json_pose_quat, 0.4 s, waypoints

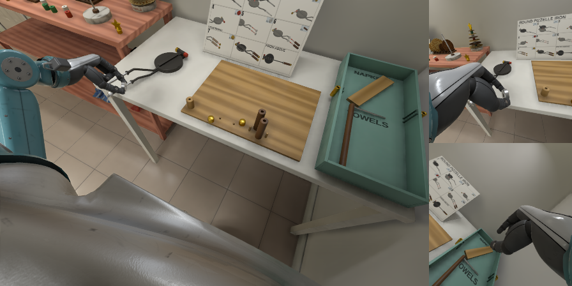R 624 -241 290, 49 11 -87, 84 19 50, 12, tips 15 28 124, 15 67 126, 6 44 74. L 387 455 152, 34 -46 -82, -85 -52 -6, 11, tips 14 -28 124, 15 -62 126, 7 -45 63. Base. Head 26 59. Camera 141 30 514, 46 23 -86, 45 -90 0
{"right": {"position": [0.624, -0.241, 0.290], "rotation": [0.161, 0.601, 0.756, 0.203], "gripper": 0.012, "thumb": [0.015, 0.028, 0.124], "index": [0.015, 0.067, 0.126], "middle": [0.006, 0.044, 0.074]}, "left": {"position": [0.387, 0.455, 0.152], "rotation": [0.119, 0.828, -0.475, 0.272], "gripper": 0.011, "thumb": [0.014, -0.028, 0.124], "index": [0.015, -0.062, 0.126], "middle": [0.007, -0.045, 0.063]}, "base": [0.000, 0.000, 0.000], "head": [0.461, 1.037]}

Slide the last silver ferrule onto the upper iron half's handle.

{"right": {"thumb": [0.015, 0.028, 0.125], "index": [0.016, 0.067, 0.126]}, "left": {"position": [0.365, 0.552, 0.126], "rotation": [0.150, 0.895, -0.267, 0.323], "gripper": 0.000, "thumb": [0.015, -0.042, 0.121], "index": [0.017, -0.048, 0.121]}}
